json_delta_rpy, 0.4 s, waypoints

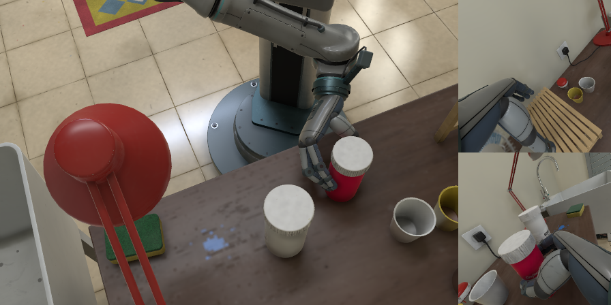R 508 240 65, 58 70 -41, 77 -64 0, 51, tips 15 12 122, 21 77 123, 4 78 123, -13 76 120, -28 77 107. L 364 476 304, 0 0 -100, -89 -45 0, 93, tips 15 10 122, 21 -103 119, 4 -105 123, -13 -106 119, -28 -102 98. Camera 871 211 782, -42 -21 -88, -33 94 -6

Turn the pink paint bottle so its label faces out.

{"right": {"position": {"x": -0.2, "y": 0.2, "z": 4.0}, "rotation": {"roll": -0.1, "pitch": 0.0, "yaw": 2.4}, "grip": 0.37, "thumb": {"thumb_x": 1.1, "thumb_y": 25.4, "thumb_z": -5.4}, "index": {"index_x": 0.1, "index_y": -16.3, "index_z": -2.0}, "middle": {"middle_x": 0.0, "middle_y": -10.4, "middle_z": -2.0}, "ring": {"ring_x": 0.0, "ring_y": -3.8, "ring_z": -1.0}, "little": {"little_x": 0.0, "little_y": -6.6, "little_z": 0.1}}}
